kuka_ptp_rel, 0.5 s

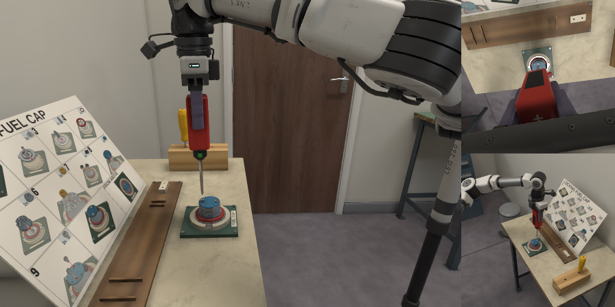R joints -47 109 79 83 72 104 -50, 781 29 244, -1 1 -100, 17 -99 -1, 42. Torso joints 622. Camera 681 565 385, 6 -93 -37, -100 -6 -1

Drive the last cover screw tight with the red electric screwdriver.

PTP_REL {A1 0.37, A2 -0.21, A3 0.35, A4 -0.56, A5 0.33, A6 -0.16, A7 0.34}
GRIP(31.8)
